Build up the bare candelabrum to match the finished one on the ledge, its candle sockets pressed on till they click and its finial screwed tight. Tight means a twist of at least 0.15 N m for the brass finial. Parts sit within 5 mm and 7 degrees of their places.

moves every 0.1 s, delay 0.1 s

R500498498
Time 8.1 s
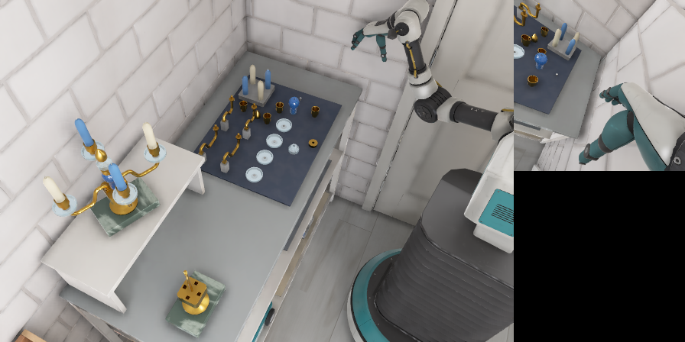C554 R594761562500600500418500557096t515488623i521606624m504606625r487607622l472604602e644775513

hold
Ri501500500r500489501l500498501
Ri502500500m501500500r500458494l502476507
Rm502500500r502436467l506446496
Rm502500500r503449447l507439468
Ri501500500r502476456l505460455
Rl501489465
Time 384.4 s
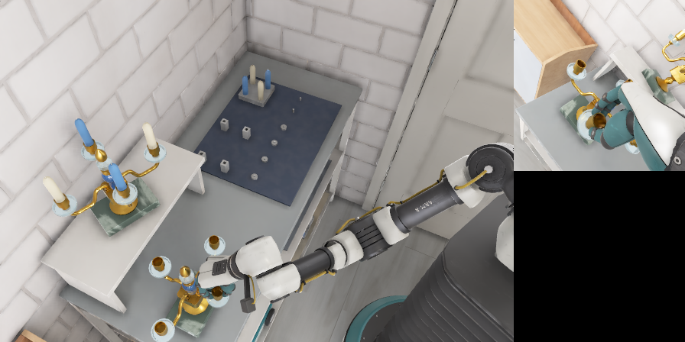C554 R471766349498600498400498508019t514527624i523560626m505562625r490543556l478542551e565750377

R501498500500500500500
hold
hold
hold
R502498500
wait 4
Rt503519495i499489496m500494498
R502500500t500499500i500499500m500499500
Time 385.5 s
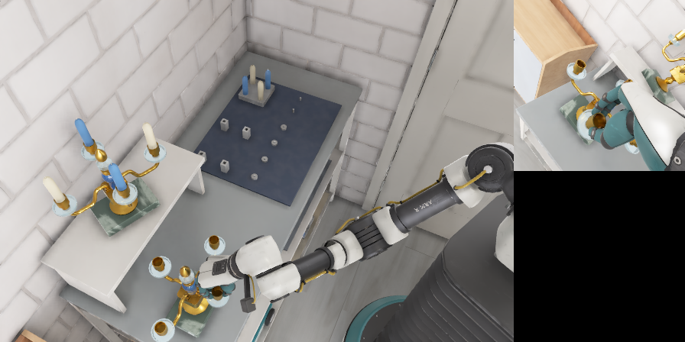C554 R471766349498600498400498508019t514527624i523561626m505562625r490543556l478542551e565750377

R502501501501501500500t500498500i500502500m500502500
Rt500496500i499505500m500504500
Rt501492500i499513500m500511500r500499502l500499501
Rt501490499i500517499m500514500r500500504l500500503
Rt501495499i500511499m501509500r500499503l500499504
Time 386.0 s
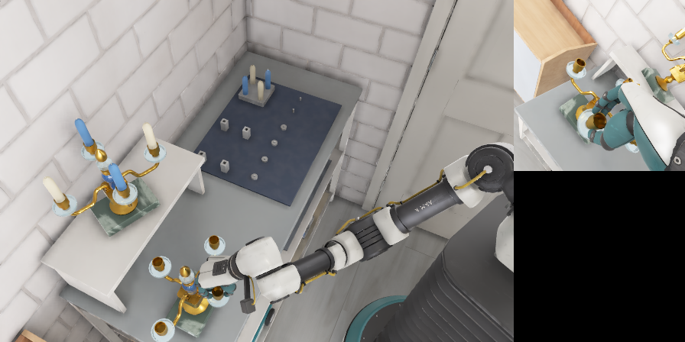C554 R472767349498600499400498509026t514523625i523564626m505565625r490543556l478542551e565750377

Rt500499500i500503500r500498506
Rt500502500i500499500r500498505l501498504
Rr500499505
Rt500501500r500500502l501499503
Rr500500502
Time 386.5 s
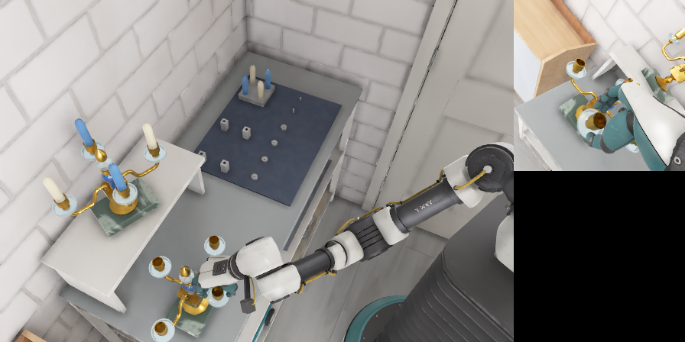C554 R472767349498600499400498509044t515517624i523576625m506576625r490540564l479539557e565750377

R501494499l500500502
R502487499l500500501
R502478500
R502468501
R501459505500502500500
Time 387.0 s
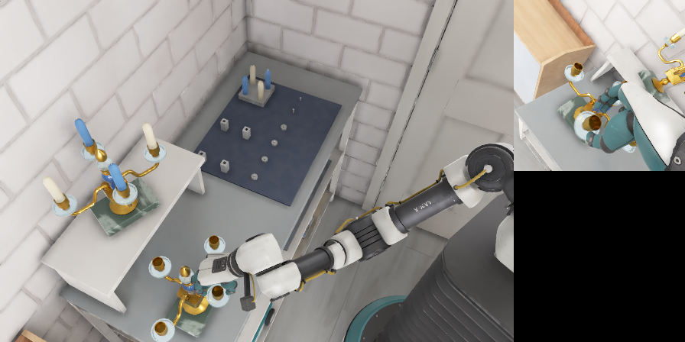C554 R472761349498600499400498509043t515518624i523576625m506576625r490540566l479539560e564749376

R501454512500504499500
R499463523500508499500
R495482535500513498500
R492503542501516498500
R491517542501516499500
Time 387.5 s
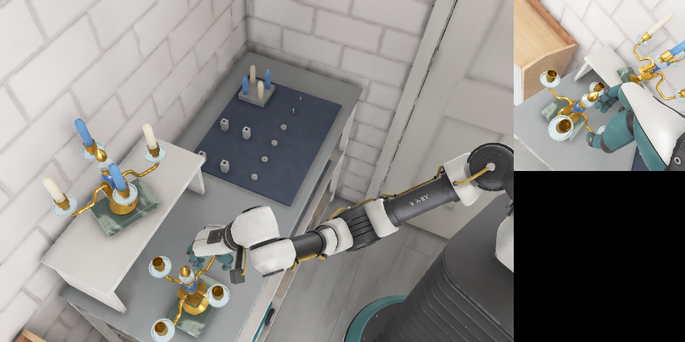C554 R470746361500600499403500524043t515518624i523576625m506576625r490540566l479539560e557741379

R493522535501514499500
R495519527501511500500
R498511517501507500500
R500504507
hold
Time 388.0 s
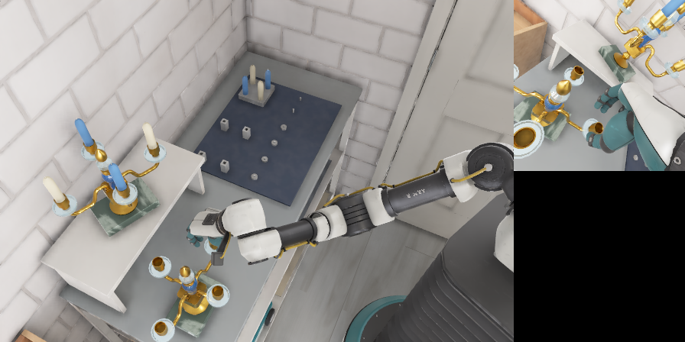C554 R466755376501600500409501542043t515518624i523576625m506576625r490540566l479539560e557742388

hold
hold
B500498498
B500493491
B499486480
B499479469
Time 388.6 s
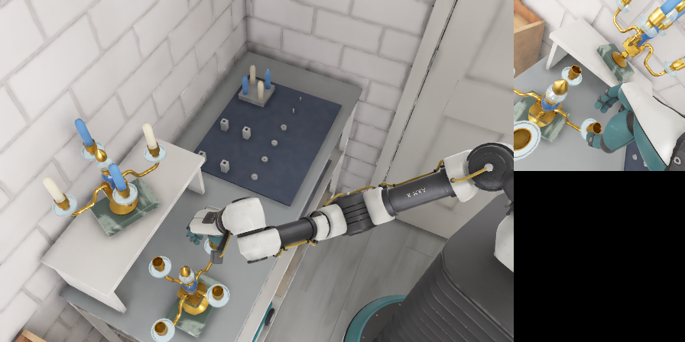C554 R466755378501600500410501543043t515518624i523576625m506576625r490540566l479539560e557742390

B498472460
B497467452
B496461443
B496458438
B496454433
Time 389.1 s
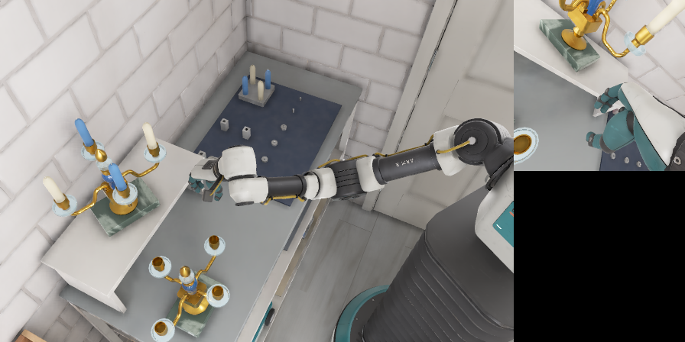C554 R463756421501600500418501557043t515518624i523576625m506576625r490540566l479539560e555742419

B495452430
B495451430
B495450429
B495452431
B495455435
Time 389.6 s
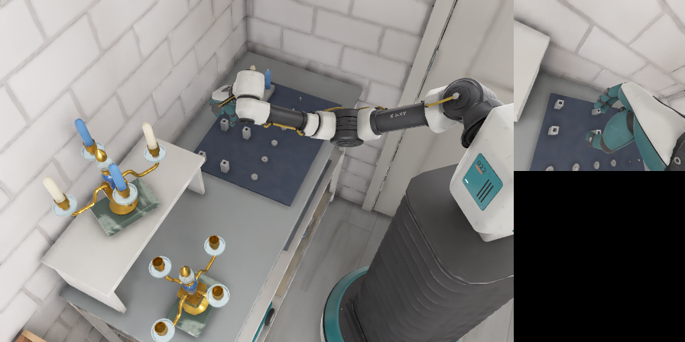C554 R474756490501600500435501576043t515518624i523576625m506576625r490540566l479539560e563742464

B496459440
B497464448
B497469454
R500497498501500500500 B498476464
R501497498 B499482473
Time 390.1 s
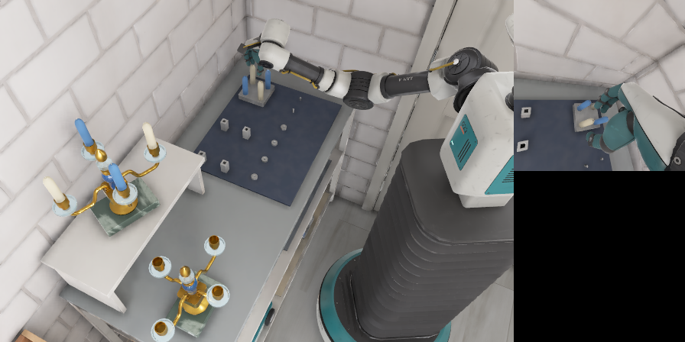C554 R497756542501600499453501588043t515518624i523576625m506576625r490540566l479539560e577742498

B500489484
hold
hold
hold
hold
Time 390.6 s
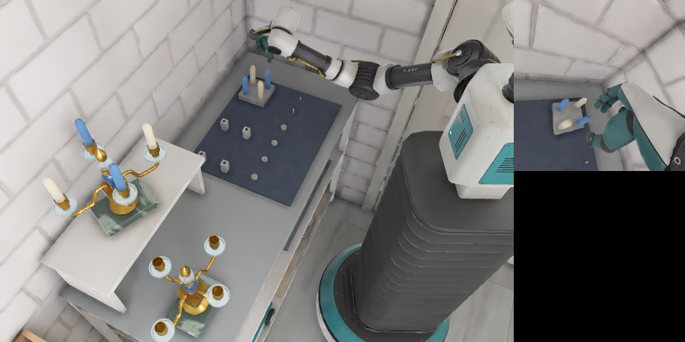C554 R504755554501600500457500590043t515518624i523576625m506576625r490540566l479539560e582742506

hold
R499509503t500502500i500498500m500498500
R496521504t500504500
R494533504500501501500t501515497i500493499m500493498r500500498l500500498
R494540504t500505500i500497500m500497500r500500499l501500500
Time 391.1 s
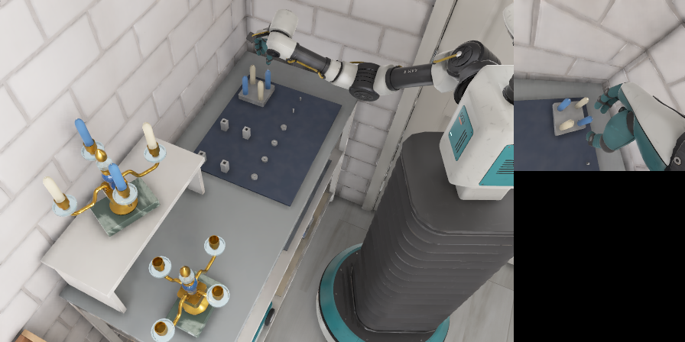C554 R503760555501600500457501590040t515519624i523575625m506575625r490540566l479539560e582743505

R496540502t501515497i500492499m500492498r500500498l500500498
R499534501t499493501i500502500m500502501r500500501l500500501
R501523500
R501514499t499490502i500504501
R501505499
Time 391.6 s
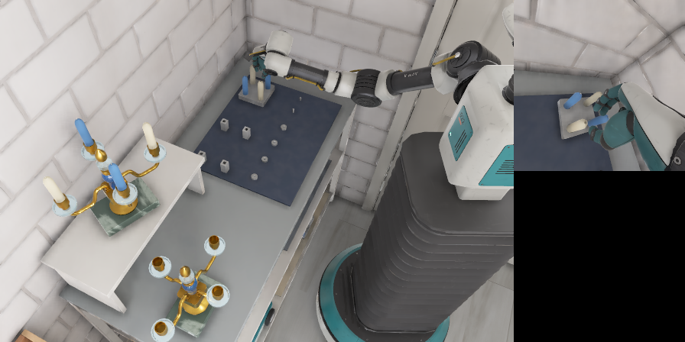C554 R501779557501600500458501591031t515525623i523571625m506571625r490540565l478539559e584746502

R501501499
hold
hold
R500502497
R499508496
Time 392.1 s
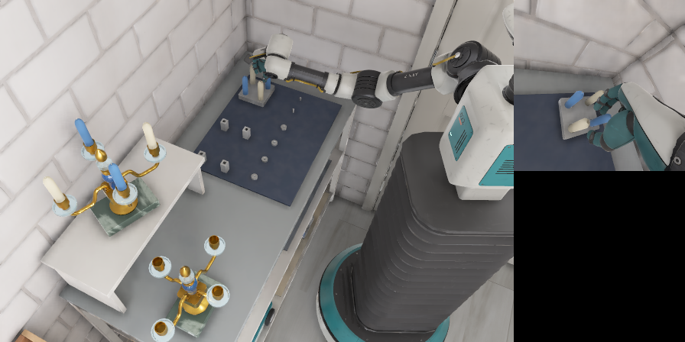C554 R500781557500600500458500591036t514521625i523573626m506573625r490540566l478539559e584747502

R499516497
R500520498
R501521499
R501518499
R501512499
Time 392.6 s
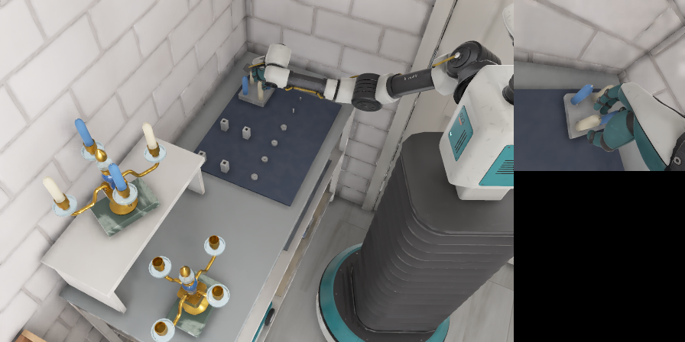C554 R500791557500600500458500591036t514521625i523573626m506573625r490540566l478539559e583748500

R501506499
R502501499
hold
hold
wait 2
Rt501506500i500494500m500495500
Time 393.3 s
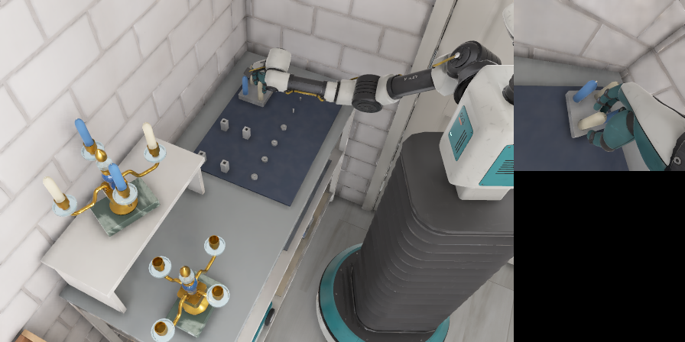C554 R500794556500600500458500591036t514521625i523573626m506573625r490540566l478539559e584748499

hold
Rt500506500i500494500m500495500
Rt500505500i500494500m500495500
Rt500505500i500494500m500495500
Rt500505500i500494500m500495500
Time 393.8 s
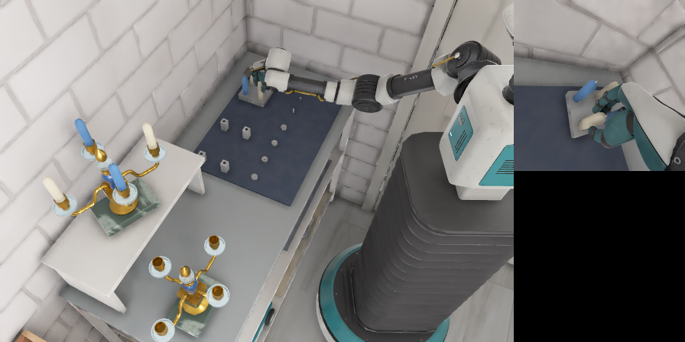C554 R500794556500600500458500591021t515528625i523564626m506566625r490540566l478539559e584748499

Rt500504500i500494500m500495500
Rt500500499i500499499m500495500
Rt500500499m500495500
Rt500506499i500496499m500499500
Rt501512498i499493499m500499499r500500498l501500499
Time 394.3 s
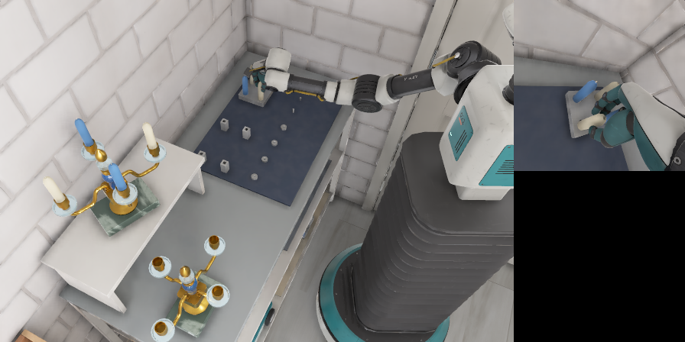C554 R500794557500600500458500591017t515529625i524561625m506560626r490540566l478539559e584748499

Rt501511498i500494499r500500497l501500497
Ri499494498m500497498
R501494499t501510497i499493498r500500497l501500497
R501487499r500500497l500500498
R501477499l500500498
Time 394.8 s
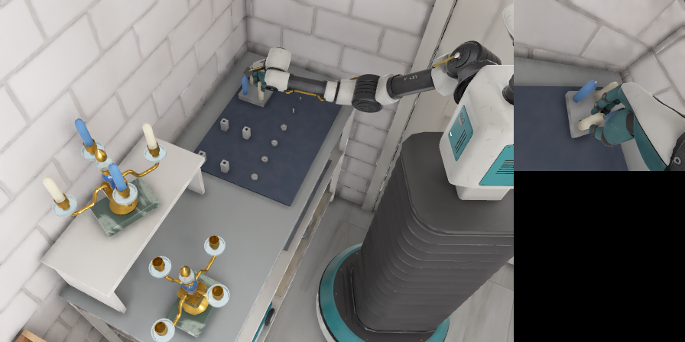C554 R500793556500600500458500591014t514531625i524560626m507561625r490540562l479539556e584748499

R501468498t502510497r500500497l500500498
R502457498m500496498l500501498
R503451497i498492497r500501497l500501498
R505447496500499500500t502511497l500501498
R507447494t502512497i498491497m499496498
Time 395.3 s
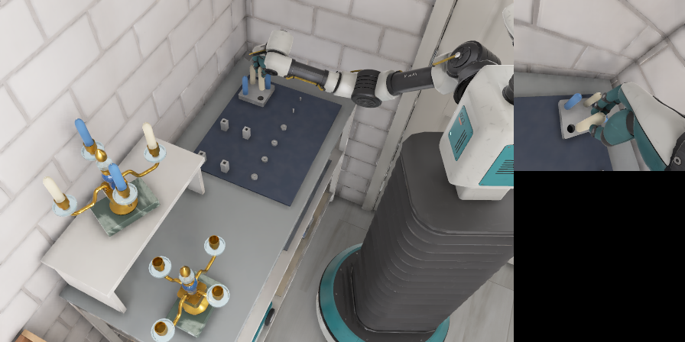C554 R501774556500600500458500591014t515531624i524560626m507560625r490541558l479540553e583746502

R510448492500498499500t503513497r499501499l500501499
R511449491500497499500l500501499
R513450489500496499500r500501499
R516451488500496500500
R518453487500496500500
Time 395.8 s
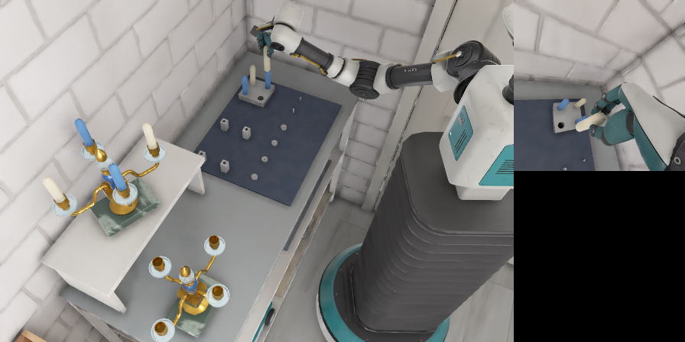C554 R506748552500600500454500589013t515532625i524560626m506560625r490542557l478541551e582742507

R518455487501496500500r500501499
R515463489501496500500
R512472491501497500500
R507484494501498499500
R503493497
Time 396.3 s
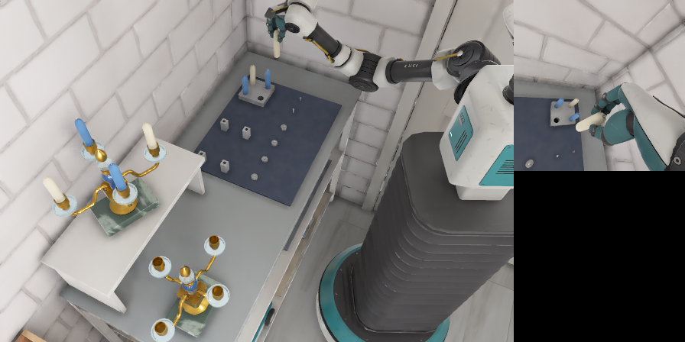C554 R513730547500600502448498585013t515532625i524560626m506560625r490543556l478541551e582738511

hold
hold
B501501503
B503505511
B506511523
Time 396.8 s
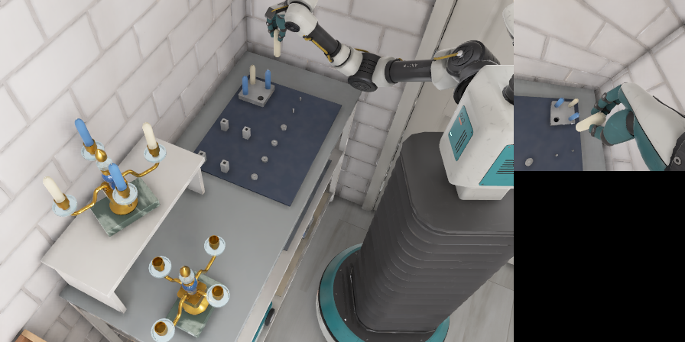C554 R513729546501600503447498585013t515532625i524560626m506560625r490543556l478541551e581737510

R499498496500500500500 B509516536
Ri498490496m500497499 B512522548
B514526557
B516531565
B517533572
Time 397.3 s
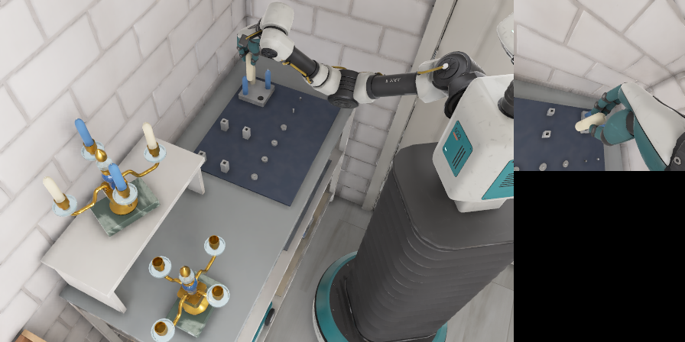C554 R488729513500600502434498575013t515531625i524560625m506560625r490543556l478541551e563737492

B518535575
B518536577
B518536577
B518535576
B517533571
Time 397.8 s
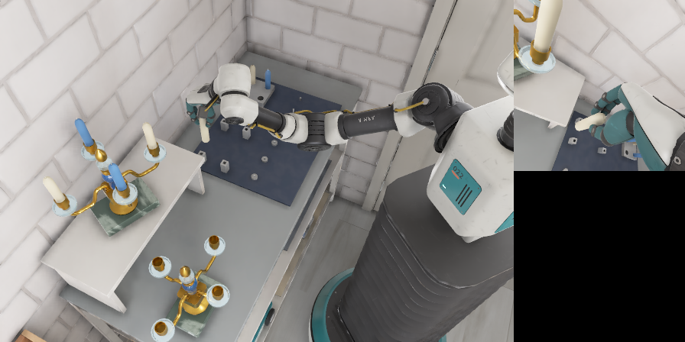C554 R458729449500600502416498554013t515531625i524560625m506560625r490543556l478541551e537737451

B516530566
B514526557
B511521546
B509517536
B506511523
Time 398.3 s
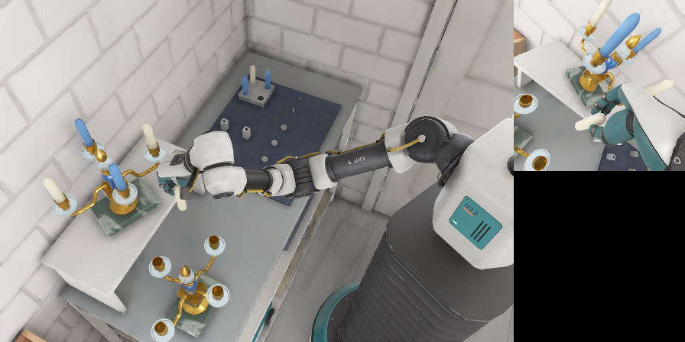C554 R449729396499600502406498534013t515531625i524560625m506560625r490543556l478541551e525737414

Ri498490497m500498500 B503505511
hold
hold
hold
hold
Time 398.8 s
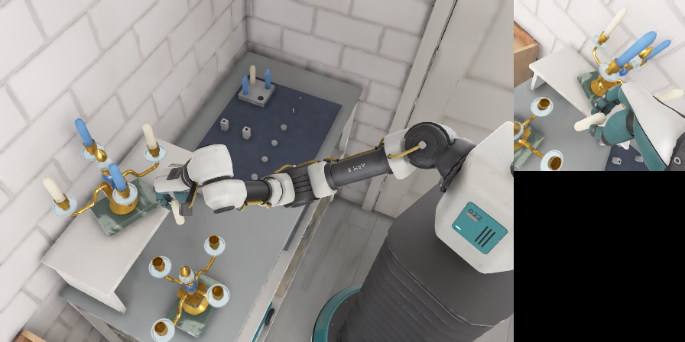C554 R448729390499600502405498531014t515532625i524560626m506561625r490543556l478541551e523737407

hold
R497501489499498500500
R491505481498496499500
R487508471498493498500
R485509463497491498500
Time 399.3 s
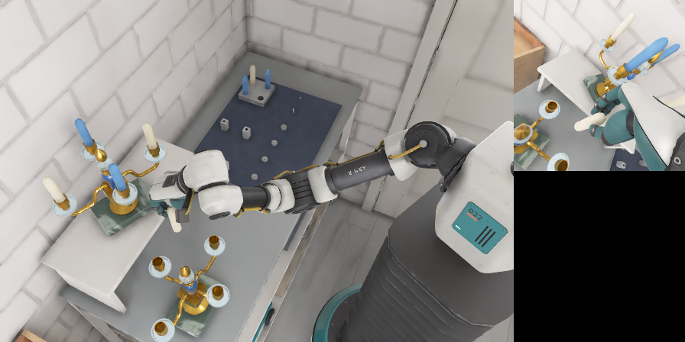C554 R445731384500600500404500528013t515532625i524560626m506561625r490543556l478541551e523737402

R486510456497490498500
R488509452498490499500
R491507451499489499500
R493506451499488500500
R496505451499488500500
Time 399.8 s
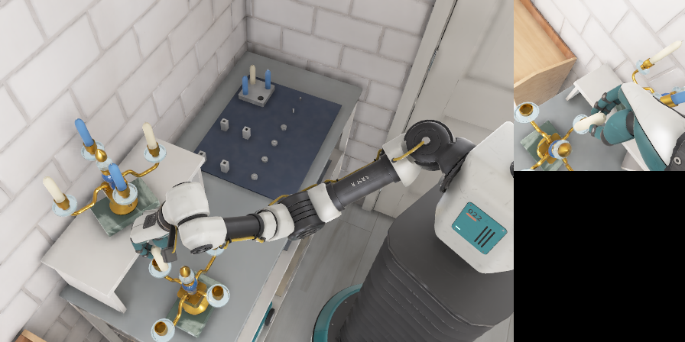C554 R438737360505600497401505509013t515532625i524560626m506561625r490543556l478541551e523733383

R498505450499488501500
R501504450500489501500
R503505452500489501500
R504509460500490501500
R504513472500493501500
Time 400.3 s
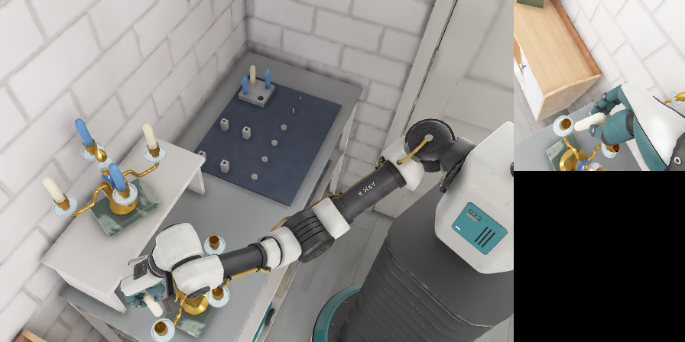C554 R437741334505600498401505487013t515532625i524560626m506561625r490543556l478541551e525726367

R503513486
R502511496500499501500
R502506501
hold
hold
